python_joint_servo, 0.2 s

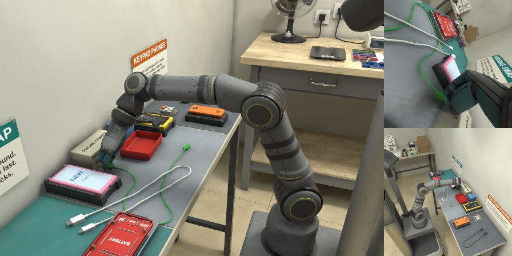R joints -22 17 -24 81 46 69 -109, 532 117 881, 36 -3 -93, 1 100 -2, 7, tips 12 23 104, 15 48 104, 6 37 53. Torso joints 304. Base. Camera 68 742 1377, 31 -83 -46, -94 -35 0
arm.servo_j([-0.376, 0.293, -0.423, 1.419, 0.807, 1.210, -1.899])
arm.gripper.move(0.007)
arm.move_thumb(0.012, 0.023, 0.104)
arm.move_index(0.015, 0.048, 0.104)
arm.move_middle(0.006, 0.037, 0.053)
torso.move(0.304)
base.move(0.000, 0.000, 0.000)

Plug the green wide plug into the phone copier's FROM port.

arm.servo_j([-0.378, 0.292, -0.424, 1.421, 0.807, 1.209, -1.899])
arm.gripper.move(0.000)
arm.move_thumb(0.014, 0.033, 0.102)
arm.move_index(0.015, 0.040, 0.101)
arm.move_middle(0.006, 0.038, 0.053)
